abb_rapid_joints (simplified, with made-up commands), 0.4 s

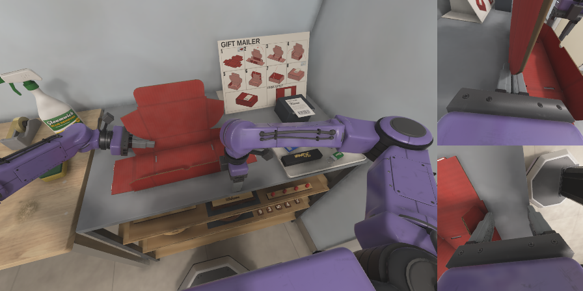R joints 91 48 85 124 -59 -104 21, 393 -125 24, -1 0 -100, -100 3 1, 70. L joints 89 50 72 78 8 -67 97, 576 137 60, 2 -93 -37, -100 0 -5, 6. Torso joints 679. Base. Head -12 51. Camera 124 -16 549, 61 -13 -78, -21 -98 0
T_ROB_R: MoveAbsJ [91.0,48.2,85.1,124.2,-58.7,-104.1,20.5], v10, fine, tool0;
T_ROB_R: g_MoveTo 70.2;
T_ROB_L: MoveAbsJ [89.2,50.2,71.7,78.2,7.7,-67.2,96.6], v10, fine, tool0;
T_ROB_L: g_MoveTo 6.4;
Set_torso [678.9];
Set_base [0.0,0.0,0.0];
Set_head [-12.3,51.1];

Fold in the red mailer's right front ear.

T_ROB_R: MoveAbsJ [90.9,36.3,85.6,113.3,-58.0,-104.3,21.5], v150, fine, tool0;
T_ROB_R: g_MoveTo 66.9;
T_ROB_L: MoveAbsJ [89.3,50.1,71.6,78.2,7.6,-67.3,96.5], v10, fine, tool0;
T_ROB_L: g_MoveTo 4.8;
Set_head [-12.1,51.1];
